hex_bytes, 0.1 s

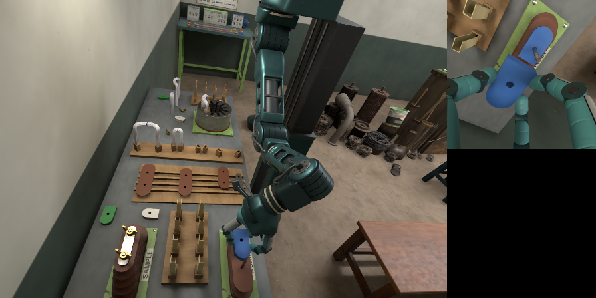R 148 524 282, 0 100 -1, 100 0 10, 37, tips 0 -43 152, 17 10 153, -16 9 153. Base. Camera 699, 10 64 76, 99 -16 0

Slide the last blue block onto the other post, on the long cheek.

7B2856839800800800DA1800800800800800800800800800800800800
